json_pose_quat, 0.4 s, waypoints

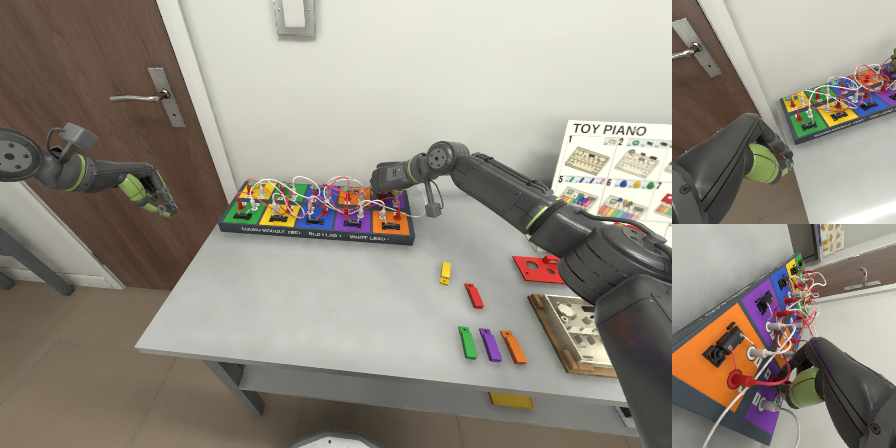R 685 -62 55, 57 -1 -82, 1 100 -1, 0, tips 15 37 124, 16 56 125, 7 45 63, -10 43 56, -22 42 51. L 469 385 144, 3 -39 -92, -100 -6 -1, 0, tips 14 -39 123, 19 -50 125, 6 -44 68, -10 -41 61, -21 -40 55. Base. Head 6 42. Camera 103 11 465, 74 7 -67, 10 -100 0
{"right": {"position": [0.685, -0.062, 0.055], "rotation": [0.299, 0.004, 0.954, -0.004], "gripper": 0.000, "thumb": [0.015, 0.037, 0.124], "index": [0.016, 0.056, 0.125], "middle": [0.007, 0.045, 0.063], "ring": [-0.010, 0.043, 0.056], "little": [-0.022, 0.042, 0.051]}, "left": {"position": [0.469, 0.385, 0.144], "rotation": [0.134, 0.714, -0.671, 0.148], "gripper": 0.000, "thumb": [0.014, -0.039, 0.123], "index": [0.019, -0.050, 0.125], "middle": [0.006, -0.044, 0.068], "ring": [-0.010, -0.041, 0.061], "little": [-0.021, -0.040, 0.055]}, "base": [0.000, 0.000, 0.000], "head": [0.100, 0.733]}

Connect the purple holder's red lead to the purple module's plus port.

{"right": {"position": [0.685, -0.065, 0.045], "rotation": [0.294, -0.041, 0.955, 0.004], "thumb": [0.021, 0.067, 0.110], "index": [0.023, 0.025, 0.108], "ring": [-0.011, 0.043, 0.056]}, "left": {"thumb": [0.014, -0.042, 0.122], "index": [0.019, -0.052, 0.125], "little": [-0.021, -0.040, 0.056]}}
